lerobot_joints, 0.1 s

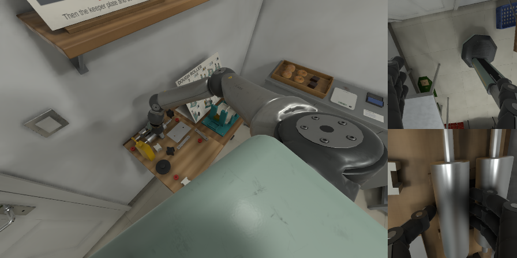R joints 70 26 -102 77 -50 -23 120, 615 -117 37, 30 9 -95, 91 26 31, 46, tips 0 -33 145, 23 31 147, 0 31 147, -23 31 147. L joints 21 147 -8 115 -83 57 -166, 294 470 577, 0 -2 -100, 0 -100 2, 126, tips 0 76 145, 23 -74 147, 0 -74 147, -23 -74 147. Torso joints 932. Base. Head -36 56. Camera 112 -40 766, 45 -33 -83, -59 -81 0
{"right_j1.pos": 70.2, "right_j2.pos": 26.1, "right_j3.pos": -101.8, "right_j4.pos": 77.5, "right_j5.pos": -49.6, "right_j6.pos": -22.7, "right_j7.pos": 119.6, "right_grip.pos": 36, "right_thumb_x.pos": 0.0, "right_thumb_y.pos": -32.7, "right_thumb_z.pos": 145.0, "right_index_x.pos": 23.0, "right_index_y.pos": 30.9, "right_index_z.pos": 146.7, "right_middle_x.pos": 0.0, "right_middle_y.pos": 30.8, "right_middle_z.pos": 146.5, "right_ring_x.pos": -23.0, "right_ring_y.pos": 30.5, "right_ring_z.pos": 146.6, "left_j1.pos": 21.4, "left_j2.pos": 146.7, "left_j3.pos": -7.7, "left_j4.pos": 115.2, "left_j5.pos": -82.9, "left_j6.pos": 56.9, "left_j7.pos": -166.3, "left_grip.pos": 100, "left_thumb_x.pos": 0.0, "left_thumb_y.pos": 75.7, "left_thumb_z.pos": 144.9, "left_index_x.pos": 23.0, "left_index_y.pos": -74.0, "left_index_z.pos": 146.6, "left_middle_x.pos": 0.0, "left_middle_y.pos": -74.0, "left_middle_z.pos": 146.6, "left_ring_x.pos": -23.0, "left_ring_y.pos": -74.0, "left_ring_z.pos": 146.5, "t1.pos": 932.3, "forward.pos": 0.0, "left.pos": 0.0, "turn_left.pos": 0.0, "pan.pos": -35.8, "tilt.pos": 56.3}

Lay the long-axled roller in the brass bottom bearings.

{"right_j1.pos": 70.2, "right_j2.pos": 26.1, "right_j3.pos": -101.8, "right_j4.pos": 77.5, "right_j5.pos": -49.7, "right_j6.pos": -22.7, "right_j7.pos": 119.7, "right_grip.pos": 29, "right_thumb_x.pos": 0.0, "right_thumb_y.pos": -26.9, "right_thumb_z.pos": 145.0, "right_index_x.pos": 23.0, "right_index_y.pos": 27.5, "right_index_z.pos": 146.7, "right_middle_x.pos": 0.0, "right_middle_y.pos": 27.4, "right_middle_z.pos": 146.5, "right_ring_x.pos": -23.0, "right_ring_y.pos": 27.1, "right_ring_z.pos": 146.6, "left_j1.pos": 21.5, "left_j2.pos": 146.7, "left_j3.pos": -7.7, "left_j4.pos": 115.2, "left_j5.pos": -83.0, "left_j6.pos": 57.0, "left_j7.pos": -166.3, "left_grip.pos": 100, "left_thumb_x.pos": 0.0, "left_thumb_y.pos": 75.7, "left_thumb_z.pos": 144.9, "left_index_x.pos": 23.0, "left_index_y.pos": -74.0, "left_index_z.pos": 146.6, "left_middle_x.pos": 0.0, "left_middle_y.pos": -74.0, "left_middle_z.pos": 146.6, "left_ring_x.pos": -23.0, "left_ring_y.pos": -74.0, "left_ring_z.pos": 146.5, "t1.pos": 932.3, "forward.pos": 0.1, "left.pos": 0.0, "turn_left.pos": 0.0, "pan.pos": -35.7, "tilt.pos": 56.2}
